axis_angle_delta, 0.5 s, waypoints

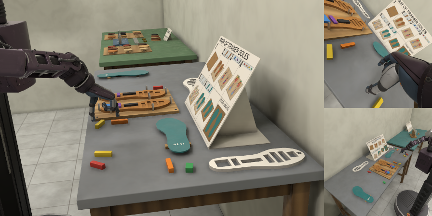R 435 -111 91, 0 0 -100, 84 55 0, 44, tips 13 0 104, 13 78 105, 5 36 62, -8 34 55, -18 33 50. Base. Camera 825 -1136 502, -19 92 -34, 98 18 -5

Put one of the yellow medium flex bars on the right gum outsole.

position: 1.6 -10.2 -1.9; rotation: -0.01 0.00 -1.00 28.6; thumb: 0.0 0.0 0.0; index: 0.0 0.0 0.0; middle: 0.0 0.0 0.0; little: 0.1 0.0 0.0
base: 0.0 0.0 0.0
